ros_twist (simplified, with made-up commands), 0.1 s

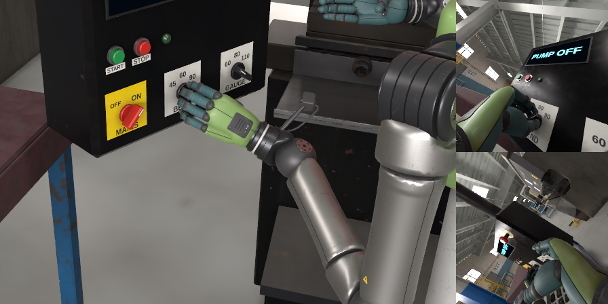R 403 -122 1190, -10 98 15, 99 10 -2, 96, tips 15 -12 123, 21 106 124, 4 106 125, -13 107 122, -28 104 102. L 517 185 1063, 100 -6 2, -3 -77 -64, 9, tips 15 -33 125, 21 -56 126, 4 -57 126, -13 -59 123, -28 -58 109. Camera -354 1070 1686, 57 -64 -52, -73 -68 4

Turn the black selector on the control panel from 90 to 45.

right_twist: {linear: {x: 0.000, y: 0.000, z: 0.000}, angular: {x: 0.00, y: 0.00, z: 0.00}}
right_gripper: {position: 0.096}
right_thumb: {thumb_x: 0.000, thumb_y: 0.000, thumb_z: 0.000}
right_index: {index_x: 0.000, index_y: 0.000, index_z: 0.000}
right_middle: {middle_x: 0.000, middle_y: 0.000, middle_z: 0.000}
right_ring: {ring_x: 0.000, ring_y: 0.000, ring_z: 0.000}
right_little: {little_x: 0.000, little_y: 0.000, little_z: 0.000}
left_twist: {linear: {x: 0.000, y: 0.020, z: 0.007}, angular: {x: -1.19, y: 0.01, z: 0.00}}
left_gripper: {position: 0.000}
left_thumb: {thumb_x: 0.010, thumb_y: -0.116, thumb_z: -0.058}
left_index: {index_x: 0.000, index_y: 0.070, index_z: -0.027}
left_middle: {middle_x: 0.000, middle_y: 0.036, middle_z: -0.016}
left_ring: {ring_x: 0.009, ring_y: 0.024, ring_z: -0.006}
left_little: {little_x: 0.000, little_y: 0.000, little_z: 0.000}
